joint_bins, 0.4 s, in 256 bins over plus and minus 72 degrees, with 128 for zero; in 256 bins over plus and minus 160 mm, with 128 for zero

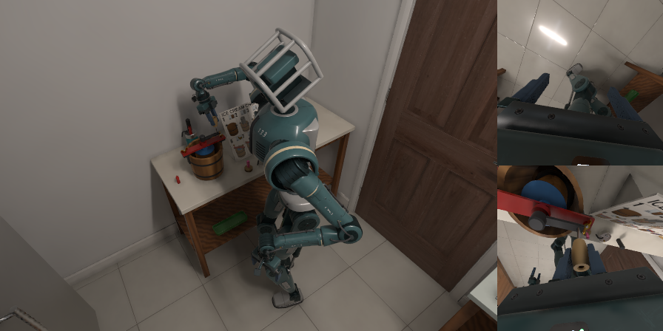R joints 79 88 -77 112 -73 102 -121, 307 -397 1061, -27 19 -95, -55 -84 -1, 28. L joints -44 19 6 126 20 -80 50, 159 302 753, 3 -2 -100, 69 -72 4, 110. Torso joints 471. Base. Camera 244 928 1939, -5 -73 -68, -99 12 -6

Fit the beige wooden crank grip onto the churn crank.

121 128 123 127 123 118 125 1 128 128 128 128 128 128 128 255 128 128 128 128
